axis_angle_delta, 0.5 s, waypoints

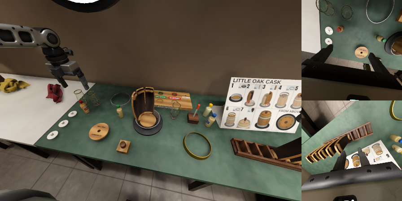R 398 -478 273, -5 -16 -99, 29 94 -17, 36. L 470 451 252, 0 0 -100, 0 -100 0, 110. Base. Camera 122 13 546, 72 12 -69, 16 -99 0

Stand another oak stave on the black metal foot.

right position: -0.7 -2.1 -0.5; rotation: -0.24 0.01 0.97 4.0
left position: -0.1 0.0 0.1
base: 0.0 0.0 0.0
